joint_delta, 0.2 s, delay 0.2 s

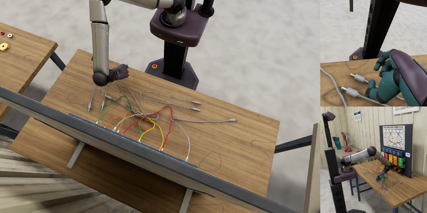R joints 48 69 43 86 136 -90 50, 387 -193 50, -20 -33 -92, -86 52 0, 13, tips 17 28 107, 18 67 108, 6 44 74, -10 41 66, -22 39 59. Torso joints 701. Base. Camera 837 254 998, -34 -14 -93, -39 92 0

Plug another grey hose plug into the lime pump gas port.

R502508496493505505509499t500499500i500500500m500500500r500500500l500500500 B500500500
